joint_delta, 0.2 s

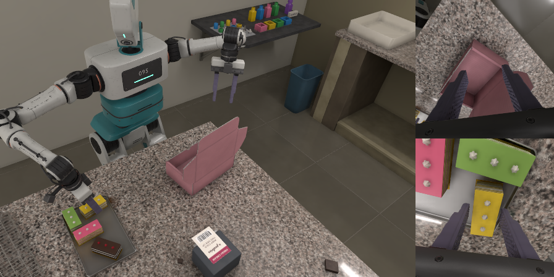R joints 84 83 -87 95 104 -85 -80, 402 -436 31, -1 26 -97, -100 -2 0, 53. L joints 108 45 -74 98 108 -102 13, 455 175 263, 14 -21 -97, 72 69 -5, 60. Torso joints 333. Base. Camera 1174 -690 1044, -50 55 -67, 70 71 6

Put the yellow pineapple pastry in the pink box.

R500500500500500500500497 B500500500
